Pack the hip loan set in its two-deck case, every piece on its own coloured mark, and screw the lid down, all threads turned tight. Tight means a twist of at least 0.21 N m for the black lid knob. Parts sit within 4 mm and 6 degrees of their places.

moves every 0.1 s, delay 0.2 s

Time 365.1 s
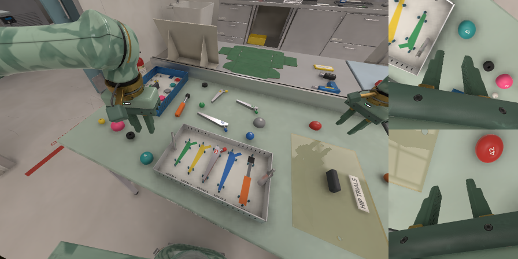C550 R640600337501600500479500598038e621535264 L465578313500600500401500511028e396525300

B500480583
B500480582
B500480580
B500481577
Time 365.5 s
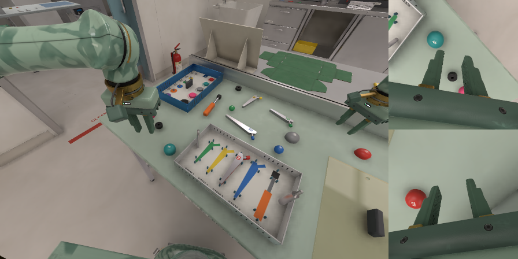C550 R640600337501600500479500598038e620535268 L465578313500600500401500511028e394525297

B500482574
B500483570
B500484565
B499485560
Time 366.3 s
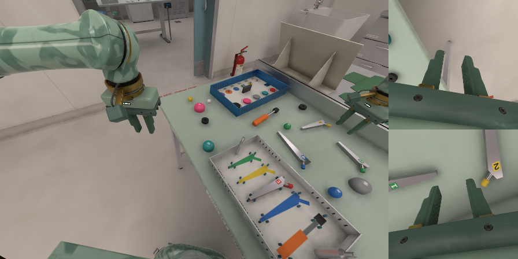C550 R640600337501600500479500598038e621535268 L465578313500600500401500511028e394525297

B500495521
B500497512
hold
hold
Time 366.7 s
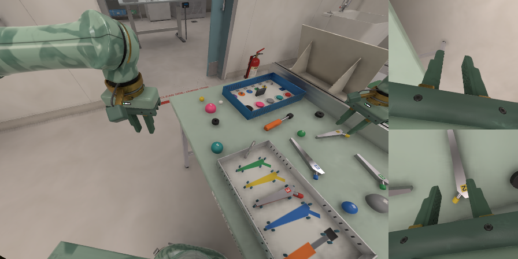C550 R640600337501600500479500598038e620535268 L465578313500600500401500511028e394525297

hold
hold
R498506502
R497514504
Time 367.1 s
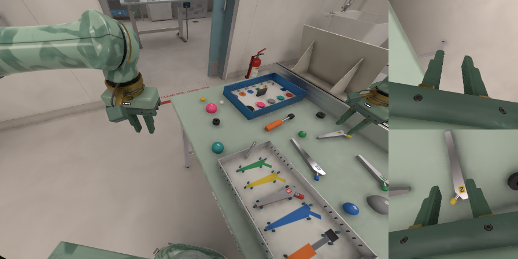C550 R640600337501600500479500598038e620535268 L465578313500600500401500511028e394525297

R497520503
R498522502500501500500
R499520501
R499516500500500500500
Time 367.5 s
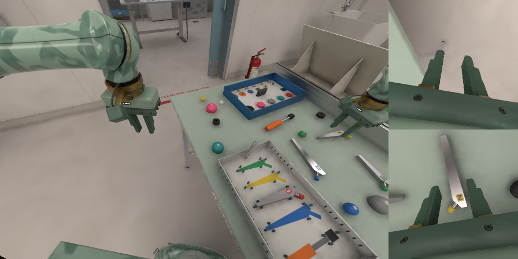C550 R638610339500600500480500598038e618539270 L465578313500600500401500511028e394525297

R500510500
R500505500
hold
hold
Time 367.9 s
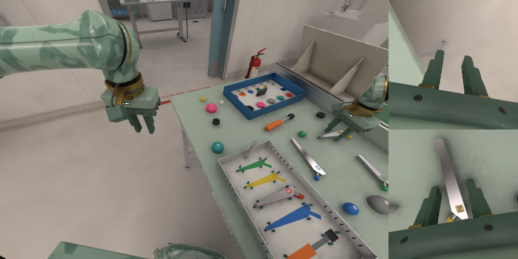C550 R638614339500600500480500598038e617542271 L465578313500600500401500511028e394525297

hold
hold
hold
R500499499
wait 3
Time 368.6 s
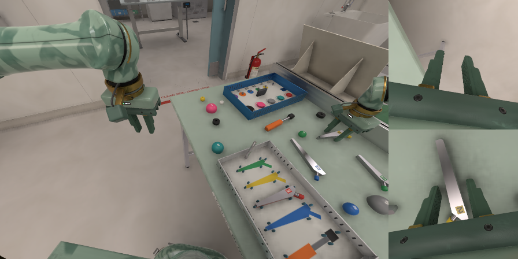C550 R638614339500600500480500598038e618542271 L465578313500600500401500511028e394525297

R500499500500500500462
hold
hold
hold
R493494496
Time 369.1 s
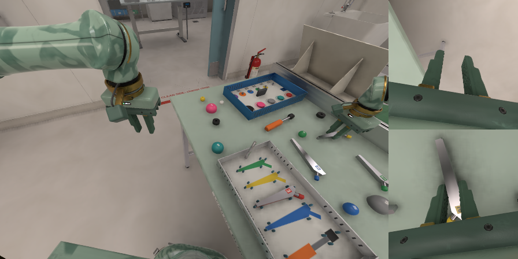C550 R638614339500600500480500598017e617542271 L465578313500600500401500511028e394525297

R482485490500499500500
R468480482
R454481474500498501500
R446484470
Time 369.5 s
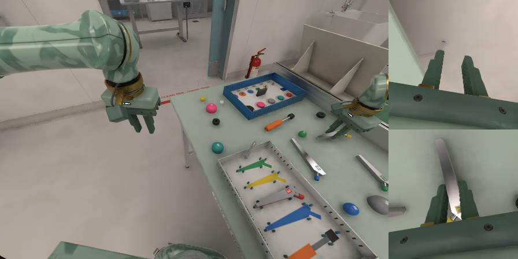C550 R628608334501600501479500598017e623537264 L465578313500600500401500511028e394525297

R443485470499498501500
R443485470499498501500
R443485469499498501500
R442488469500498501500
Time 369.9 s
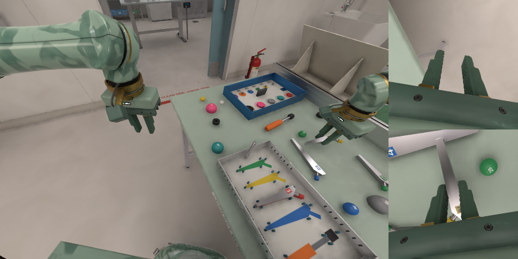C550 R605601320501600500475500597017e629532254 L465578313500600500401500511028e394525297

R442493469500498501500
R442497470499498501500
R442499469499497501500
R442500469
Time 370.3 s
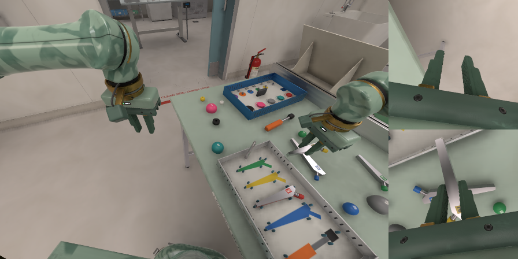C550 R580599307501600500472500596017e629531253 L465578313500600500401500511028e394525297

R441501469500498500500e485498526
R448505472500498500500e481500529
R462512479
R478513487499499501500
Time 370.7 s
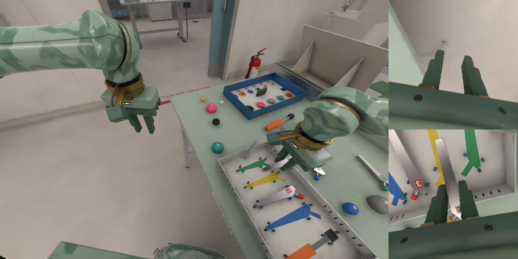C550 R558601294501600501469500595017e623531264 L465578313500600500401500511028e394524297

R490507495
hold
hold
hold
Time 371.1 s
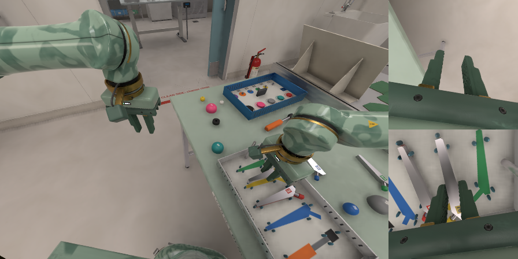C550 R554604292500600500469500595017e620533268 L465578313500600500401500511028e394524297

R502501498
R503503496500500501500
R503507496
R503510498
R501512499
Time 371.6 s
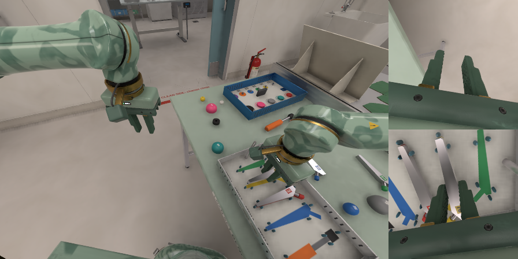C550 R555605291500600500469500595017e622534266 L465578313500600500401500511028e394525297

R500512499
R500510499
R500509500
R500506500
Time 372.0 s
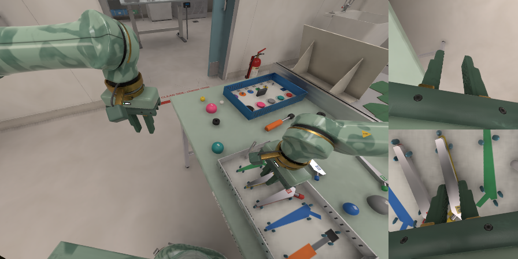C550 R555611291500600500469500595017e621537266 L465578313500600500401500511028e394525297

R500504499
hold
hold
R500499500
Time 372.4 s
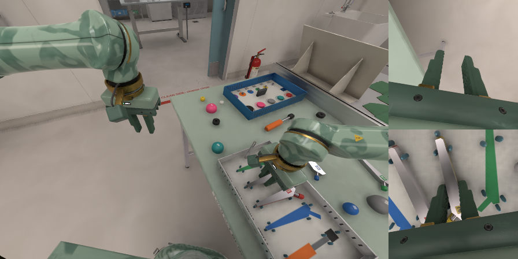C550 R555612291500600500469500595017e621538267 L465578313500600500401500511028e394525297

hold
hold
hold
R500500499500500500518
hold
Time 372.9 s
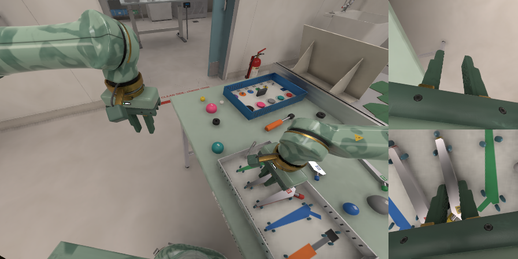C550 R555612291499600500469500595017e621538267 L465578313500600500401500511028e394524297

hold
R506489500501503499500
R514476501501508498500
R531471504501516497500
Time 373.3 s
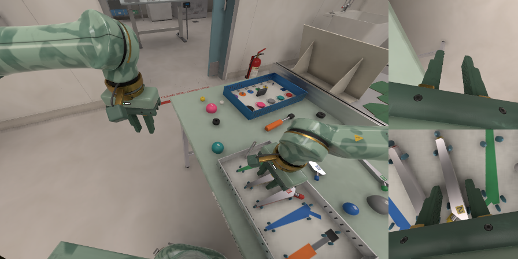C550 R556610291500600500471500596035e622537266 L465578313500600500401500511028e394524297

R549473506500525495500
R561482507500532494500
R566492507499535493500
R567498507498535492500
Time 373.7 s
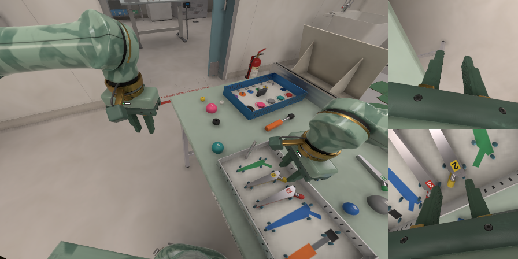C550 R575600294506600500504500600035e630532252 L465578313500600500401500511028e394525297

R567499507497535492500
R567500507497535493500
R566501506496535493500
R566502505495535493500
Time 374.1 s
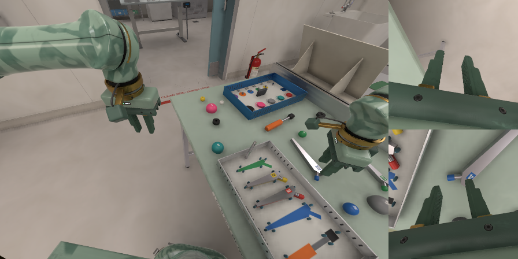C550 R603599298513599491554501584035e634533242 L465578313500600500401500511028e394525297

R565502505495534494500
R565502506494534495500e496498512
R565501506493535495500e492497522
R554503505494530496500
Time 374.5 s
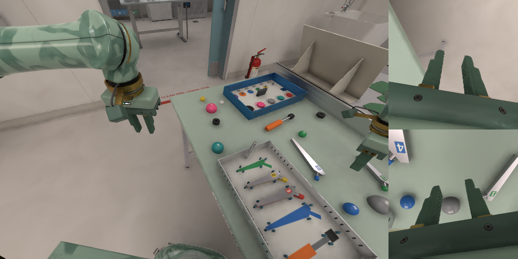C550 R635600301510596473592502540035e634533243 L465577313500600500401500511028e394524297

R540508503496522497500
R524508502498512498500
hold
R502500500500501499500
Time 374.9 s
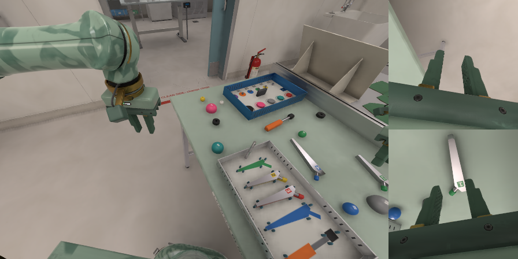C550 R649603303504594466599501514035e630535252 L465578313500600500401500511028e394525297

hold
R500500500
hold
hold
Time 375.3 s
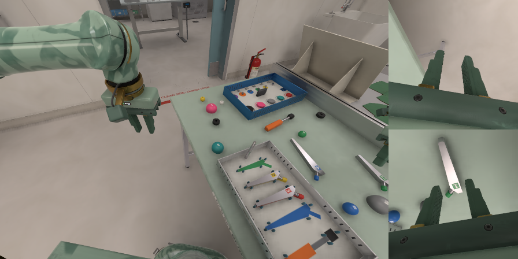C550 R650603303504594466599500512035e630535253 L465578313500600500401500511028e394525297

R499503502
R498508504500499499500
R498513504
R499516503
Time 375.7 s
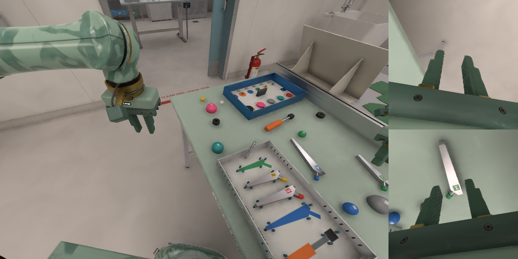C550 R649605304505594466599500513035e629536254 L465578313500600500401500511028e394525297

R500516501
R500514500
R500510500501500500500
R500506500
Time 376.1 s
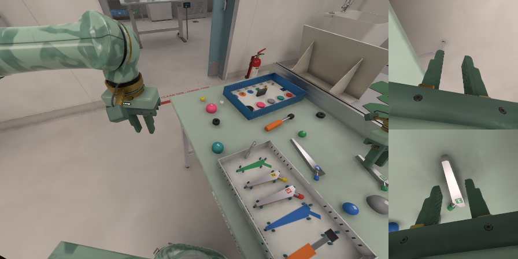C550 R649612305505594466599500513035e628540256 L465578313500600500401500511028e394525297

hold
R500500499
hold
hold
R500499500500500500465
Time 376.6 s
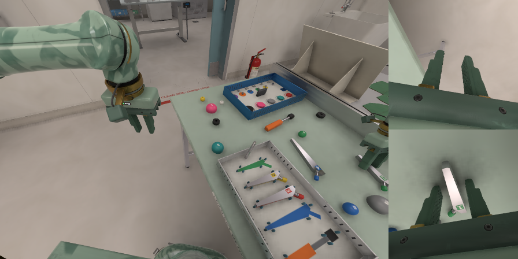C550 R649614305505594466599500513035e628540256 L465578313500600500401500511028e394525297

hold
hold
hold
R498497499500499500500
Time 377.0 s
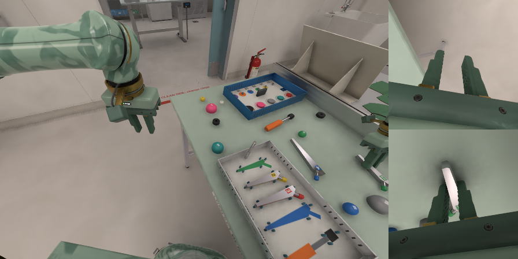C550 R649613305505594466599500513014e628540256 L465578313500600500401500511028e394525297

R491486499500496500500
R481473499500491500500
R465467500500483500500
R452469499499477501500
R444476499499473501500
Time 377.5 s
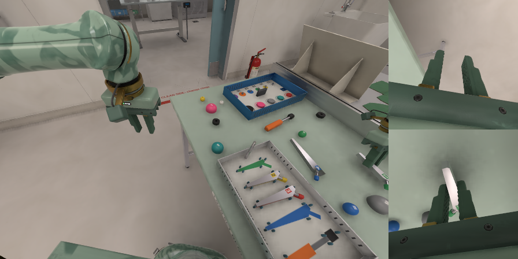C550 R641604305510594468596499528014e630535252 L465578313500600500401500511028e394525297

R440483500499471501500
R439487501499470501500
R438487501499470501500
R438488500500470501500
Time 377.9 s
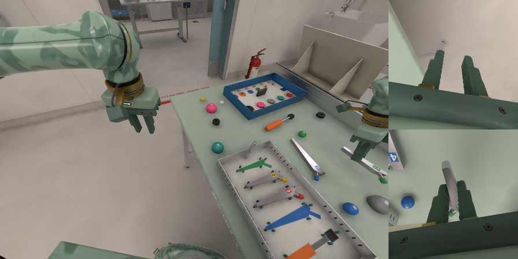C550 R616596304523594475576499565014e630529252 L465578313500600500401500511028e394525297

R437488501500470501500
R437490501499470500500
R436492501499469500500
R435492501500469501500
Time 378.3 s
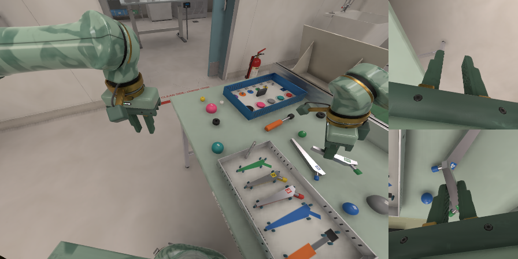C550 R590591304532594487540499592014e623525262 L465578313500600500401500511028e394525297

R435492501500470501500
R436492501499470501500
R437494502499470501500
R447499501500475501500
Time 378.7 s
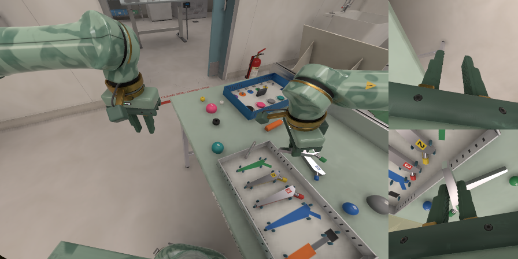C550 R563588304535594502496499600014e609520276 L465578313500600500401500511028e394525297

R461504500500482501500
R479504500500490501500
hold
hold
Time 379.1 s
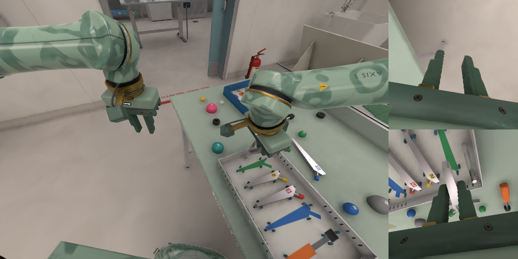C550 R546589304532594511469499595014e597519284 L465578313500600500401500511028e394525297

hold
R501507497
R502514495
R503520495
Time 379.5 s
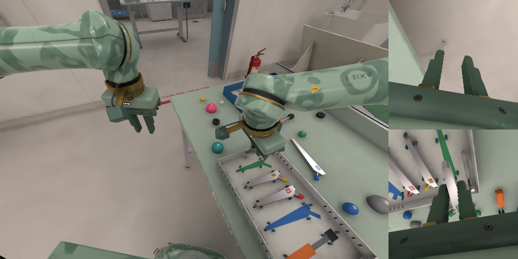C550 R546590304532594511468499595014e598520285 L465578313500600500401500511028e394525297

R502524497
R501532498
R500536499
R500529499
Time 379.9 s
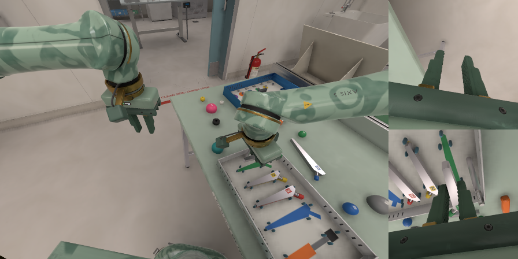C550 R547599303532594511468499595014e598527286 L465578313500600500401500511028e394525297

R500517499500500500500
R500510499
R501509500
R501508500
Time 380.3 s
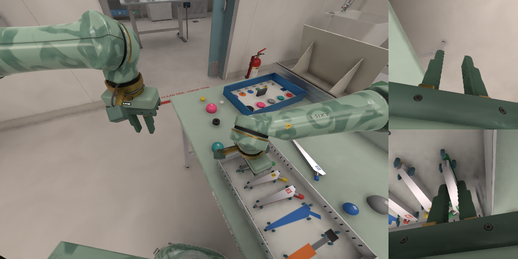C550 R547610303532594511468500595014e596533288 L465578313500600500401500511028e394525297

R501508500
R502507500
hold
hold
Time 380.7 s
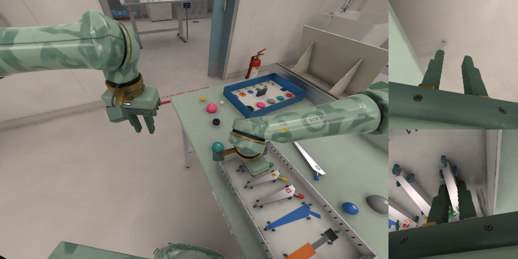C550 R546612303532594511468500595014e596534288 L465578313500600500401500511028e394525297

hold
R500500500
hold
hold
hold
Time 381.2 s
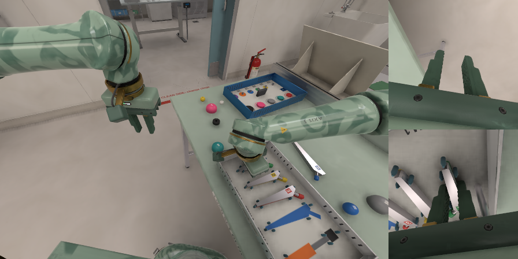C550 R546612303532594511468500595014e596534288 L465578313500600500401500511028e394525297

R500499500
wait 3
R500499499500500500510 L499499501500499500514
R500500499 L491498508500496500500
R500497500 L482497517500493500500
R501484500 L473505527500489500500
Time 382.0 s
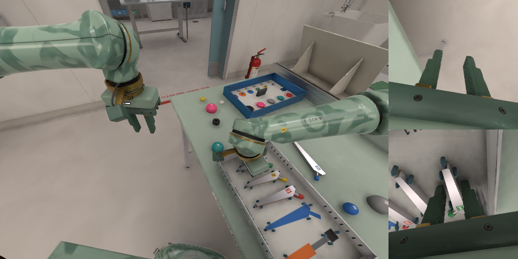C550 R546612302532594511469500595024e596534288 L463577315500600500400500508042e393525297

R502468501 L468514534500486500500
R503453501 L466520535500485500500
R504444502500501501500 L465523535501485500500
R511445507499501502500 L466526534501485500500
